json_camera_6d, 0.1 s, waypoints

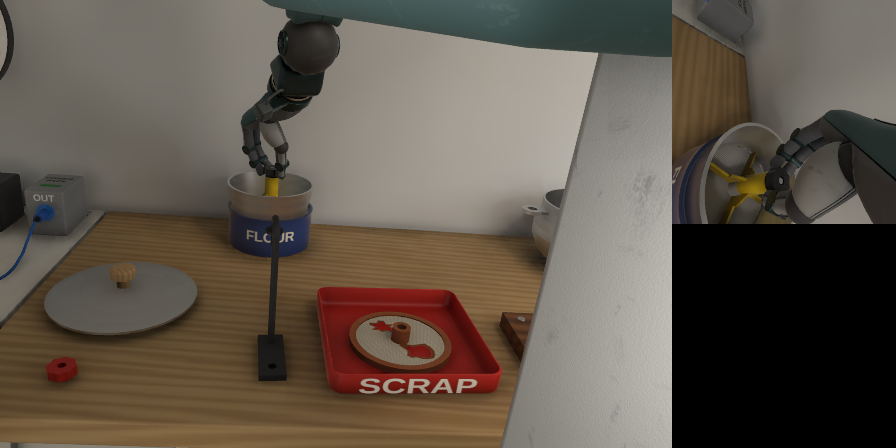R -104 -89 893, 11 83 55, -71 -32 63, 22, tips 13 28 124, 24 65 125, 7 66 125. Camera 384, 9 -93 -37
{"arm": {"position": [-0.104, -0.089, 0.893], "rotation": [-0.698, 0.454, -0.554, -0.708, -0.321, 0.629], "gripper": 0.022, "thumb": [0.013, 0.028, 0.124], "index": [0.024, 0.065, 0.125], "middle": [0.007, 0.066, 0.125]}}

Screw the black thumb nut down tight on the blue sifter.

{"arm": {"position": [-0.103, -0.090, 0.893], "rotation": [-0.917, 0.067, -0.393, -0.388, -0.373, 0.843], "gripper": 0.006, "thumb": [0.019, 0.049, 0.118], "index": [0.023, 0.055, 0.122], "middle": [0.005, 0.055, 0.121]}}
